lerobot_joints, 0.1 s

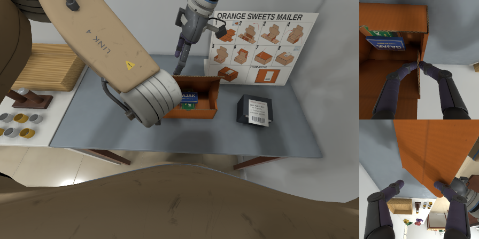R joints 125 -2 -115 75 -48 41 1, 429 25 1055, 0 34 -94, -100 -1 0, 65, tips 0 -41 146, 0 41 147. L joints 115 -15 -120 124 -82 -30 148, 398 84 937, 69 1 -72, -8 100 -5, 0, tips 0 6 146, 0 -8 146. Torso joints 490. Base. Head 3 63. Camera 85 3 1339, 45 2 -89, 4 -100 0
{"right_j1.pos": 124.6, "right_j2.pos": -2.1, "right_j3.pos": -115.2, "right_j4.pos": 74.7, "right_j5.pos": -47.9, "right_j6.pos": 41.1, "right_j7.pos": 1.2, "right_grip.pos": 52, "right_thumb_x.pos": 0.0, "right_thumb_y.pos": -41.4, "right_thumb_z.pos": 146.1, "right_index_x.pos": 0.0, "right_index_y.pos": 40.6, "right_index_z.pos": 146.7, "left_j1.pos": 114.7, "left_j2.pos": -15.2, "left_j3.pos": -120.3, "left_j4.pos": 123.8, "left_j5.pos": -81.6, "left_j6.pos": -29.5, "left_j7.pos": 147.6, "left_grip.pos": 0, "left_thumb_x.pos": 0.0, "left_thumb_y.pos": 5.9, "left_thumb_z.pos": 145.9, "left_index_x.pos": 0.0, "left_index_y.pos": -8.3, "left_index_z.pos": 146.0, "t1.pos": 490.4, "forward.pos": 0.0, "left.pos": 0.0, "turn_left.pos": 0.0, "pan.pos": 2.5, "tilt.pos": 63.2}

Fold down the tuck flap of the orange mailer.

{"right_j1.pos": 124.5, "right_j2.pos": -2.2, "right_j3.pos": -115.3, "right_j4.pos": 74.4, "right_j5.pos": -47.9, "right_j6.pos": 41.2, "right_j7.pos": 1.0, "right_grip.pos": 52, "right_thumb_x.pos": 0.0, "right_thumb_y.pos": -41.3, "right_thumb_z.pos": 146.1, "right_index_x.pos": 0.0, "right_index_y.pos": 40.9, "right_index_z.pos": 146.9, "left_j1.pos": 114.6, "left_j2.pos": -15.2, "left_j3.pos": -120.3, "left_j4.pos": 123.6, "left_j5.pos": -81.5, "left_j6.pos": -29.6, "left_j7.pos": 147.3, "left_grip.pos": 0, "left_thumb_x.pos": 0.0, "left_thumb_y.pos": 6.4, "left_thumb_z.pos": 145.9, "left_index_x.pos": 0.0, "left_index_y.pos": -8.9, "left_index_z.pos": 146.0, "t1.pos": 490.3, "forward.pos": 0.1, "left.pos": -0.2, "turn_left.pos": 0.0, "pan.pos": 2.5, "tilt.pos": 63.2}
